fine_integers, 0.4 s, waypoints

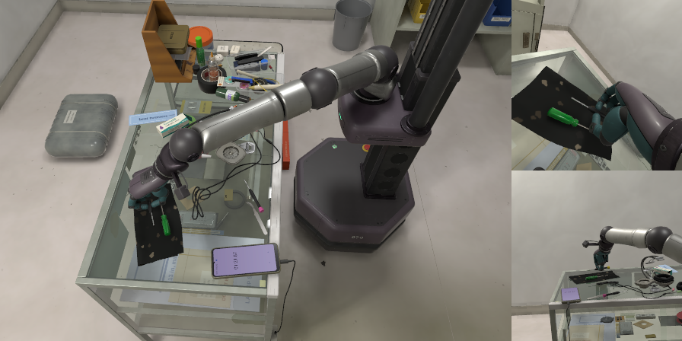R 691 490 781, 7 2 -100, 94 32 7, 0, tips 17 35 106, 19 56 108, 7 45 64, -10 41 57, -22 41 52. Camera 385 966 1631, 3 -58 -81, -100 -6 0
69149,48990,78065,18020,25147,867,44,1731,3493,10600,1886,5613,10756,663,4460,6396,-1019,4142,5745,-2152,4100,5234

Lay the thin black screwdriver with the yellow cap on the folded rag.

69583,49209,77989,17636,25480,954,115,1838,3789,10408,1952,5232,10562,663,4462,6387,-1044,4164,5721,-2063,4003,5314
